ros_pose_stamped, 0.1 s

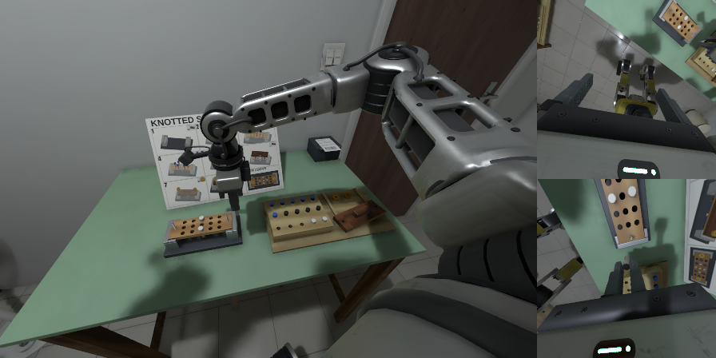R 425 -133 140, -1 0 -100, 94 -34 0, 13. L 304 156 407, 0 0 -100, 0 -100 0, 110. Base. Head -31 39. Camera 113 -44 471, 67 -40 -63, -52 -86 0
right_pose: {position: {x: 0.4248, y: -0.1326, z: 0.1401}, orientation: {x: 0.820, y: 0.572, z: -0.004, w: 0.000}}
right_gripper: {position: 0.0125}
left_pose: {position: {x: 0.3038, y: 0.1563, z: 0.4069}, orientation: {x: -1.000, y: -0.001, z: -0.001, w: 0.001}}
left_gripper: {position: 0.1100}
base: {forward: 0.0000, left: 0.0000, turn_left: 0.000}
head: {pan: -0.541, tilt: 0.682}

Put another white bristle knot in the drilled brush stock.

right_pose: {position: {x: 0.4548, y: -0.0791, z: 0.1446}, orientation: {x: 0.820, y: 0.572, z: 0.000, w: 0.000}}
right_gripper: {position: 0.0000}
left_pose: {position: {x: 0.3037, y: 0.1563, z: 0.4069}, orientation: {x: -1.000, y: -0.001, z: -0.001, w: 0.001}}
base: {forward: -0.0002, left: 0.0000, turn_left: 0.000}
